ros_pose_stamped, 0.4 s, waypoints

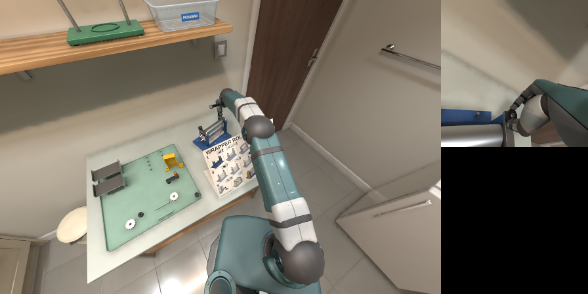R 750 359 159, -1 3 -100, 92 40 0, 6, tips 7 32 123, 16 62 124, 6 44 65. Base. Camera 13 190 803, 59 13 -80, 21 -98 0
pose: {position: {x: 0.7500, y: 0.3585, z: 0.1590}, orientation: {x: -0.547, y: -0.837, z: -0.009, w: 0.014}}
gripper: {position: 0.0059}
thumb: {thumb_x: 0.0069, thumb_y: 0.0322, thumb_z: 0.1232}
index: {index_x: 0.0158, index_y: 0.0624, index_z: 0.1245}
middle: {middle_x: 0.0065, middle_y: 0.0438, middle_z: 0.0652}
base: {forward: 0.0000, left: 0.0000, turn_left: 0.000}

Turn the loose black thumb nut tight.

pose: {position: {x: 0.7510, y: 0.3540, z: 0.1594}, orientation: {x: -0.579, y: -0.814, z: -0.025, w: 0.035}}
gripper: {position: 0.0000}
thumb: {thumb_x: 0.0222, thumb_y: 0.0525, thumb_z: 0.1172}
index: {index_x: 0.0181, index_y: 0.0458, index_z: 0.1188}
middle: {middle_x: 0.0065, middle_y: 0.0448, middle_z: 0.0632}
